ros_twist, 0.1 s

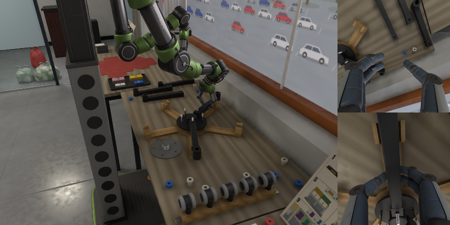R 488 44 61, 4 -2 -100, 59 -81 4, 22, tips 0 -20 144, 12 19 146, -12 19 146. L 451 300 293, 0 0 -100, 58 81 0, 41, tips 0 30 145, 12 -28 147, -12 -28 147. Base. Camera -82 -1074 740, 25 83 -50, 95 -31 -3

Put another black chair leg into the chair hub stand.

right_twist: {linear: {x: -0.002, y: -0.004, z: -0.008}, angular: {x: 0.00, y: 0.00, z: 0.00}}
right_gripper: {position: 0.028}
right_thumb: {thumb_x: 0.000, thumb_y: -0.018, thumb_z: 0.002}
right_index: {index_x: 0.000, index_y: 0.023, index_z: 0.002}
right_middle: {middle_x: 0.000, middle_y: 0.023, middle_z: 0.002}
left_twist: {linear: {x: 0.000, y: 0.000, z: 0.000}, angular: {x: 0.00, y: 0.00, z: 0.00}}
left_gripper: {position: 0.037}
left_thumb: {thumb_x: 0.000, thumb_y: 0.023, thumb_z: 0.011}
left_index: {index_x: 0.000, index_y: -0.023, index_z: 0.011}
left_middle: {middle_x: 0.000, middle_y: -0.023, middle_z: 0.011}
cmd_vel: {linear: {x: 0.000, y: 0.000}, angular: {z: 0.00}}
